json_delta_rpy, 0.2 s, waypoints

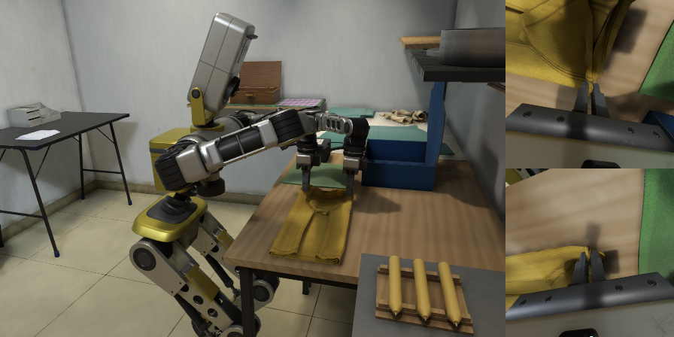R 312 154 797, 0 -9 -100, 1 100 -9, 7. L 454 150 796, -5 -9 -99, 0 100 -9, 8. Base. Camera 545 -1042 1307, -31 89 -34, 95 32 -4

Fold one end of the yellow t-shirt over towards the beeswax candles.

{"right": {"position": {"x": -0.5, "y": -5.0, "z": 15.6}, "rotation": {"roll": 0.7, "pitch": 0.1, "yaw": 0.0}, "grip": 0.07}, "left": {"position": {"x": 0.6, "y": -5.4, "z": 16.4}, "rotation": {"roll": 0.8, "pitch": 0.0, "yaw": 0.0}, "grip": 0.06}, "base": {"forward": -0.2, "left": 0.0, "turn_left": 0.0}}
